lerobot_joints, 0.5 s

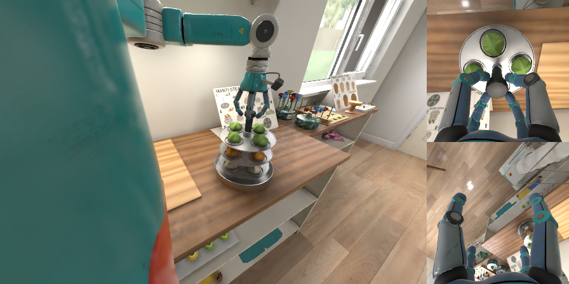R joints 92 33 -49 93 98 -115 -8, 412 -73 505, 0 0 -100, 0 100 0, 126, tips 0 -73 123, 72 0 123, 0 72 123, -72 0 123. L joints 47 71 -49 98 -99 88 -105, 451 409 256, 0 1 -100, -76 -65 0, 39, tips 0 25 122, 26 0 123, 0 -28 123, -27 0 123. Torso joints 610. Base. Head 60 32. Camera 121 78 427, 42 74 -53, 87 -50 0
{"right_j1.pos": 92.1, "right_j2.pos": 32.6, "right_j3.pos": -48.7, "right_j4.pos": 92.8, "right_j5.pos": 98.4, "right_j6.pos": -114.7, "right_j7.pos": -8.1, "right_grip.pos": 100, "right_thumb_x.pos": 0.0, "right_thumb_y.pos": -72.6, "right_thumb_z.pos": 123.2, "right_index_x.pos": 72.4, "right_index_y.pos": 0.0, "right_index_z.pos": 123.3, "right_middle_x.pos": 0.0, "right_middle_y.pos": 72.4, "right_middle_z.pos": 123.3, "right_ring_x.pos": -72.4, "right_ring_y.pos": 0.0, "right_ring_z.pos": 123.3, "left_j1.pos": 47.2, "left_j2.pos": 70.8, "left_j3.pos": -48.6, "left_j4.pos": 97.6, "left_j5.pos": -99.2, "left_j6.pos": 88.1, "left_j7.pos": -105.5, "left_grip.pos": 31, "left_thumb_x.pos": 0.0, "left_thumb_y.pos": 25.0, "left_thumb_z.pos": 122.5, "left_index_x.pos": 26.4, "left_index_y.pos": 0.0, "left_index_z.pos": 123.2, "left_middle_x.pos": 0.0, "left_middle_y.pos": -27.6, "left_middle_z.pos": 123.0, "left_ring_x.pos": -26.6, "left_ring_y.pos": 0.0, "left_ring_z.pos": 123.0, "t1.pos": 610.4, "forward.pos": 0.0, "left.pos": 0.0, "turn_left.pos": 0.0, "pan.pos": 60.0, "tilt.pos": 31.9}

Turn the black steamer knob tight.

{"right_j1.pos": 92.1, "right_j2.pos": 32.6, "right_j3.pos": -48.7, "right_j4.pos": 92.8, "right_j5.pos": 98.5, "right_j6.pos": -114.7, "right_j7.pos": -8.1, "right_grip.pos": 100, "right_thumb_x.pos": 0.0, "right_thumb_y.pos": -72.5, "right_thumb_z.pos": 123.2, "right_index_x.pos": 72.3, "right_index_y.pos": 0.0, "right_index_z.pos": 123.3, "right_middle_x.pos": 0.0, "right_middle_y.pos": 72.3, "right_middle_z.pos": 123.3, "right_ring_x.pos": -72.3, "right_ring_y.pos": 0.0, "right_ring_z.pos": 123.3, "left_j1.pos": 45.6, "left_j2.pos": 69.7, "left_j3.pos": -45.9, "left_j4.pos": 97.4, "left_j5.pos": -100.4, "left_j6.pos": 89.8, "left_j7.pos": -44.9, "left_grip.pos": 31, "left_thumb_x.pos": 0.0, "left_thumb_y.pos": 25.1, "left_thumb_z.pos": 122.4, "left_index_x.pos": 26.0, "left_index_y.pos": 0.0, "left_index_z.pos": 122.1, "left_middle_x.pos": 0.0, "left_middle_y.pos": -27.2, "left_middle_z.pos": 122.9, "left_ring_x.pos": -26.6, "left_ring_y.pos": 0.0, "left_ring_z.pos": 122.9, "t1.pos": 610.4, "forward.pos": -0.1, "left.pos": 0.1, "turn_left.pos": 0.0, "pan.pos": 59.9, "tilt.pos": 31.9}
